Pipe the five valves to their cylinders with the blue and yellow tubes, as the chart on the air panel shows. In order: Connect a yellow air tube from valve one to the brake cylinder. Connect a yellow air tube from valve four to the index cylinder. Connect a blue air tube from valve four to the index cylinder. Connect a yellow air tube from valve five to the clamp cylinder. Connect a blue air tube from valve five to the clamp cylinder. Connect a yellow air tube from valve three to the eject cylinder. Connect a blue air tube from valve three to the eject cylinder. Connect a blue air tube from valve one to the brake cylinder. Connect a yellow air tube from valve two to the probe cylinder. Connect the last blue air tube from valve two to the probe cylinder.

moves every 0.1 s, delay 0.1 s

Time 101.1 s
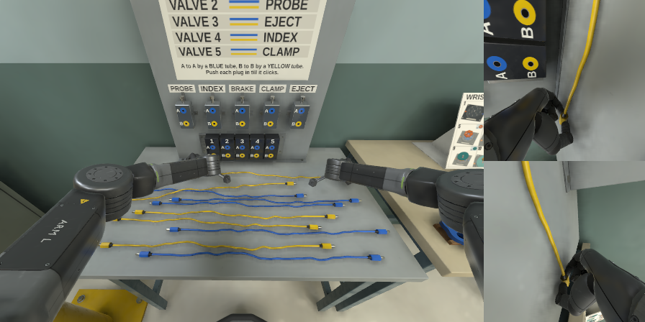C542 R615642379572569495507500600005t517532607i518561609m506544574r490540566l479539559e604566294 L442642389428570504495500400005t517468606i518438608m506456574r490460566l478461559e428575308 E500538

Rt501511494i502488493m500500497r500500497l500500498 Lt501494497i501508496m500500499r500500498l501500499
R500502498t502518489i504482488 Lt502485492i503515491m500500497r500500497l501500497
Rt503520489i504481488m500500497r500500497l501500497 Lt503479488i504520487m500500497r500500497
Rt503521489i505480488m500500497r500500497 Li504519489m500500497r500500497l501500497
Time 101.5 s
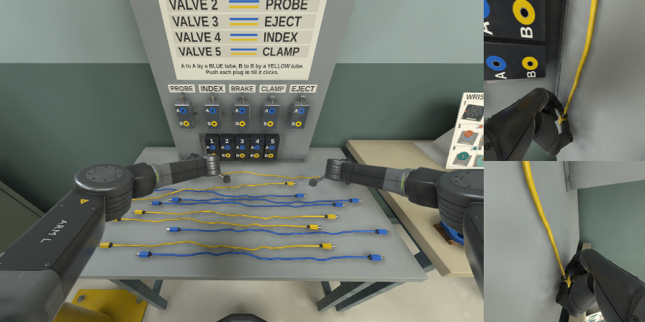C542 R615642379572569495507500600002t518534605i518559607m506544570r490540563l479539557e604566294 L442642389428570504495500400002t518465605i519440606m506456571r490460563l479461557e428575308 E500538

Ri504480488m500500497r500500497l501500498 Lt503480489i504519489m500500497r500500497
Rt502520489m500500497r500500497l500500498 Li504520488m500500497r500500497l500500498
Rm500500497r500500497l500500498 Lm500500497r500500497l500500498
Lm500500497l500500498
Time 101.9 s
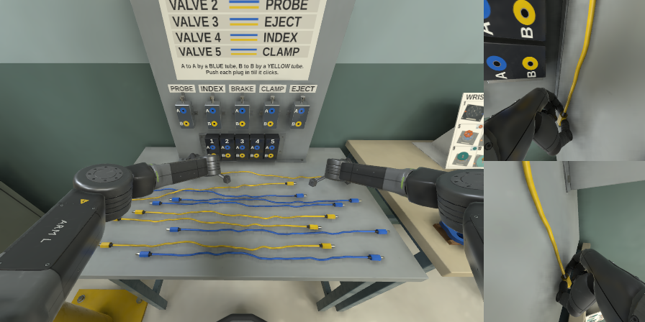C542 R615642379572569495507500600002t518535605i519559607m506544567r490540560l479540554e604566294 L442642389428570504495500400001t518465605i518440607m506456567r490460560l479460554e428575308 E500538

Rm500500497r500501497l500501498 Lm500500497r500499497l500499498
hold
Lm500499498l500499498
Ri504480486m500501498r499501499l500501499 Lm500499498r499499499
R500496498 L499496498
R500488498 L499489499
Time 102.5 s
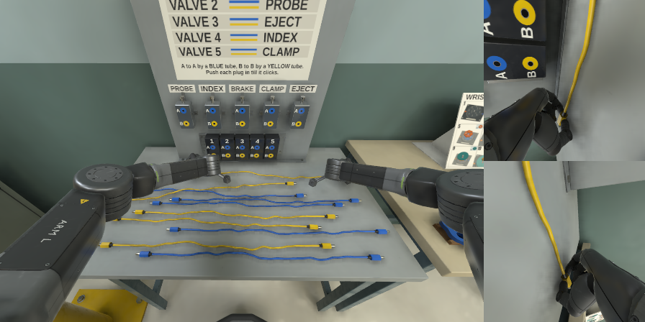C542 R615642379572569495507500600002t518535605i519559608m506545563r490541557l478541552e604566294 L442642389428570504495500400002t518464605i518440607m506455563r490459557l479459551e428575308 E500538

R498475499500497500500r500501499l500501499 L499480499500502500500r500499499l500499500
R493465498500494501500t501515492i503483490e512477492 L499474498500505499500t500486491i503516490m500499499l500499499
R482462497500489502500t501510494i502487493m500501499r500501498l500501498 L500475496500510498500t499490494i502512493m500499498r500499498
R467467495500484503500t500508496i501490495r500501499l500500499 L502479495500515497500t499493496i502509495r500499499
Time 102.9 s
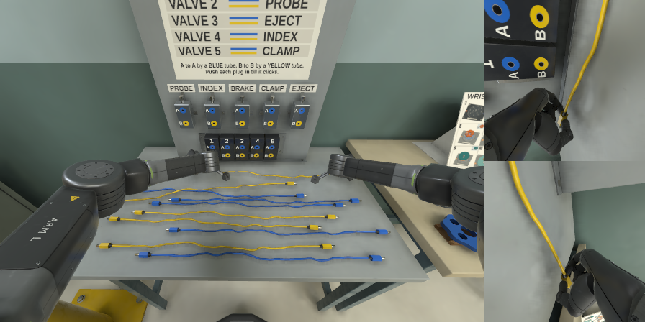C542 R612631378571570500499500600002t518535606i518559608m506545562r490542556l478542551e608558290 L442634388429570508488500401002t519465605i518441607m506454562r490457556l478458550e422569307 E500538

R456474495500481504500i502490495 L504486494500518496500i502509495m501500500e471485492
R451477495500480504500 L506488493500519496500m500500501
R451479496500480504500i502490494m500499501 L507490492500519496500
R450479495500480504500i502490495l501500501e503487496 L508491490500519496500
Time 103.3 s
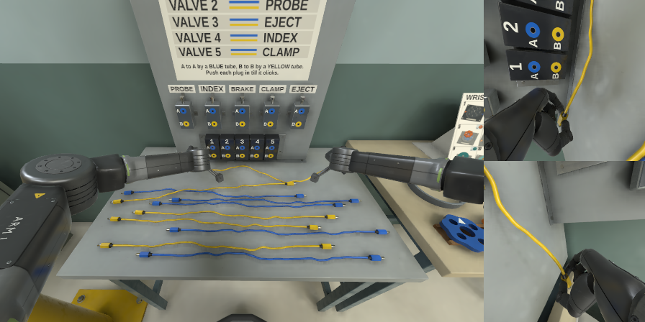C542 R597623378566573516477500597003t518534606i518559608m506546562r490543555l478542550e612553287 L444630387436573523467501406003t518466606i519441607m507454562r490457555l478458550e411564304 E500538

R450479495500480504500i502490494 L509492490501519496500
R450479495500480504500i502490495 L510493489501519496500
R451479495500480505500 L510494489500519496500
R451478495500480505500e498490501 L510493489500520496500t500491496l500500501
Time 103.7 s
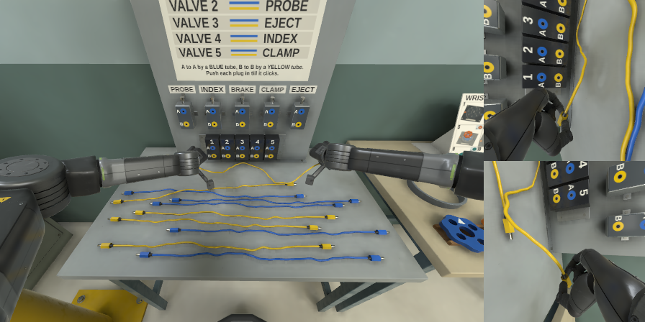C542 R577616377556576533451498587003t518534606i518559608m506545562r490543555l478542551e613549286 L449627384447576539444504417003t518466605i519441607m506454562r490457555l478458550e401562299 E500538

R451479495500480504500i502490494e496488502 L510493490500519496500t500492496e482493489
R450479495500479504500e493488504 L510494489500519496500e485492490
R450478495501479504500e492487505 L510492490501519496500e487490490
R451480495500480505500e491488506 L510495489500519496500e488493491
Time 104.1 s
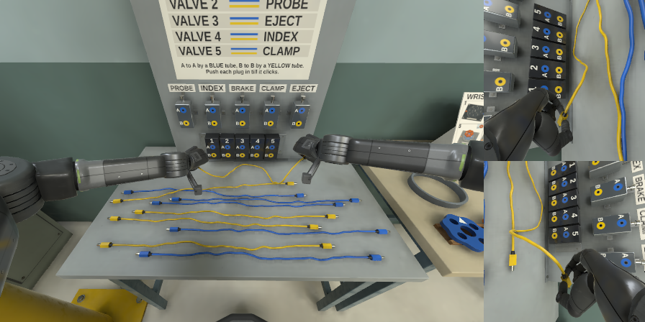C542 R557607376540579546430494571003t518534606i518559608m506545562r490543555l478542551e611545287 L454625381463578551425507434003t518466605i519441607m506454562r490457555l478458551e395559295 E500538

R451480495500480505500t501510495i502489494e488487507 L511494490500519496500e489492492
R451479495500480504500t501509496i502490495e487485509 L512494492500520496500e493489495
R451479495501479504500t501511494i502488493e483483509 L513496492500520496500e498485498
R451478495500479504500t501510495i502489494 L513495494500519496500t500490495i502510494
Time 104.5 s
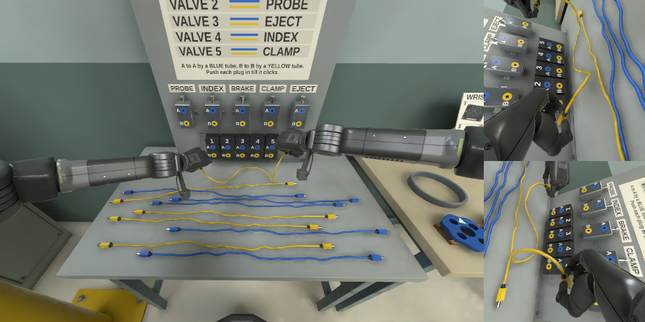C542 R535599374520580556412489546003t518534606i518559608m506545562r490543555l478542551e606538290 L460623377484579559410512459003t518466605i519441607m506454562r490457555l478458551e392555292 E500538

R451479495500480504500t501511494i503488493 L514497497500519496500t500492496i501509495
R452479496500480504500t501514493i503486491 L514500501500519496500
R453482499500481504500t501516491i502484489e480498512 L512502505501518496500
R456483503500482505500t503518490i501482488 L508503509501517497500
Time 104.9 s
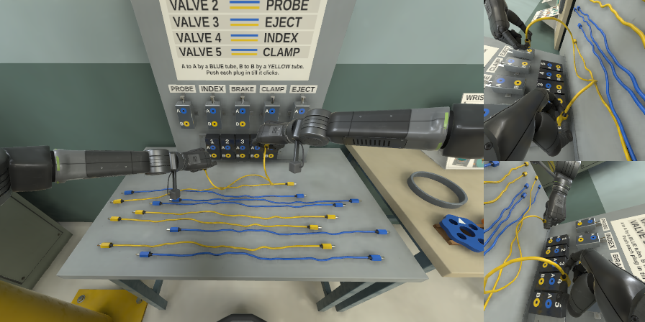C542 R515591374500581559403485521002t517534605i520558608m506545562r490543555l478542551e597532295 L466623378503579561403517483003t518466605i518441607m506454562r490457555l478458551e398545296 E500538

R461490509500482504500t503520488i502480486 L506505511500516497500
R468494521501483504500i503480486 L507505514500516497500e527504516
R478501529501486503500 L507508516500513498500e523515514
R487503532500492502500 L505510519499508499500t500491496i502510495e520523513
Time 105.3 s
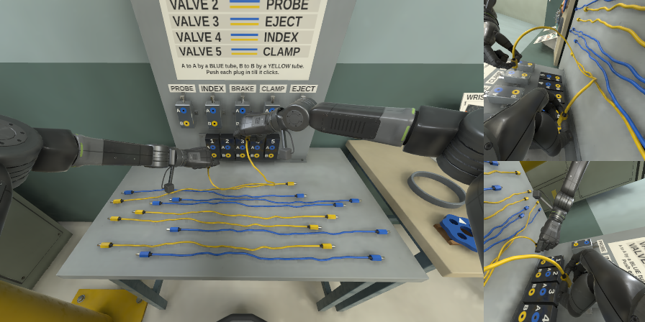C542 R501589381483581557402480500002t518535605i519558608m506545562r490543555l478542551e589548302 L468625383518578559402520503003t518466605i518441607m506454562r490457555l478458551e408545302 E500538

R493502527 L504509520
R497500521 L502507517t500492496i502509495
R500499514501500500500 L501504512
hold
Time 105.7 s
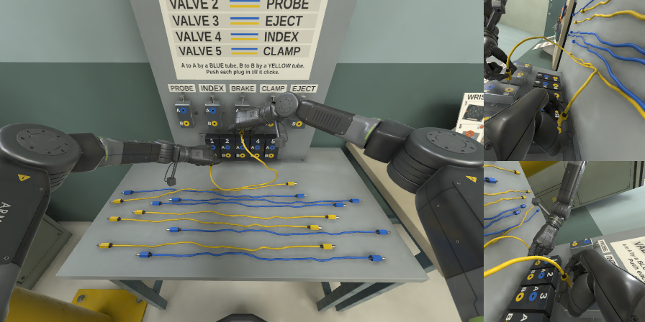C542 R500590390481581556402479497002t518535605i519559608m506545562r490543555l478542551e581554306 L469628389520579558402521506003t518466605i519441607m506454562r490457555l478458551e415551305 E500538

Rt502516491i503483489 L501500501
Rt502512494i502487492m500501499r500501499l500500499
Rt501508497i501491495 L500499499501500500500
hold
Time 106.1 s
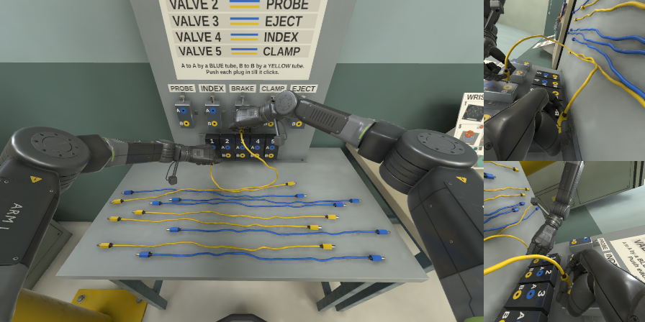C542 R500590391481580556402479497003t518534606i518558608m506545562r490543555l478542550e580554306 L469629391520579558402521506003t518466605i519441607m506454562r490457555l478458551e415552305 E500538

hold
hold
Rt501509496m500499501r499500501l500500501
R501498499 L501498499
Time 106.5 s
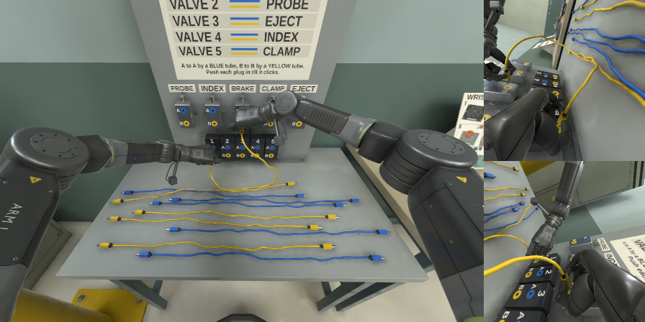C542 R500590391481580557402479497003t518534606i518558608m506546562r490544555l478542550e580554306 L469629391520578559402521506003t518466605i519441607m506454562r490457555l478458551e415552305 E500538

L502498499
R501499499
hold
hold
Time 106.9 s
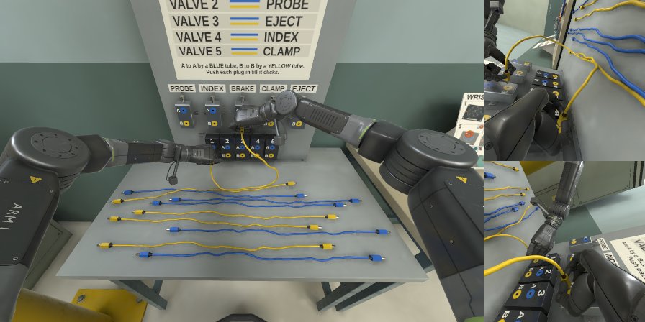C542 R500590391481580557402479497003t518534606i518558608m506545562r489544556l478542551e580554306 L470629391520578559402521506003t518466605i519441607m506454562r490457555l478458551e415552305 E500538

hold
R502499505503499500500 L501499505502499500500e500510500
R503499511505497500500 L501499511504499500500e502515501
R502499511 L501499511e503515501
R500499507 L501499507e504510501
